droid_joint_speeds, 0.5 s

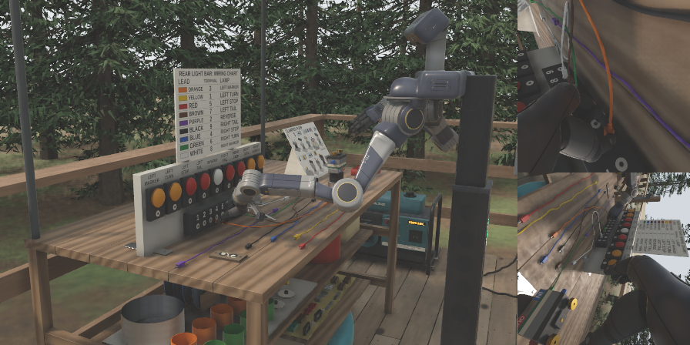R joints 97 63 -53 92 110 -95 -111, 399 -438 289, 71 0 -71, 0 100 0, 96, tips 15 -12 123, 21 106 124, 4 106 125, -13 107 122, -28 104 102. L joints 48 43 -42 56 70 -61 -141, 649 358 45, 79 17 -59, 0 96 26, 2, tips 15 -34 124, 16 -58 125, 7 -45 64, -10 -43 58, -22 -41 53. Torso joints 647. Base. Camera -225 1772 556, 45 -87 -20, -89 -46 0

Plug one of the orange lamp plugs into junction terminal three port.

[0.00, 0.00, 0.00, 0.00, 0.00, 0.00, 0.00, 0.00, 0.000, 0.000, 0.000, 0.000, 0.000, 0.000, 0.000, 0.000, 0.000, 0.000, 0.000, 0.000, 0.000, 0.000, 0.000, -0.09, 0.07, 0.04, -0.15, 0.07, 0.02, -0.07, 1.00, 0.000, 0.000, 0.000, 0.000, 0.000, 0.000, 0.000, 0.000, 0.000, 0.000, 0.000, 0.000, 0.000, 0.000, 0.000, 0.000, 0.000, 0.000, 0.000]
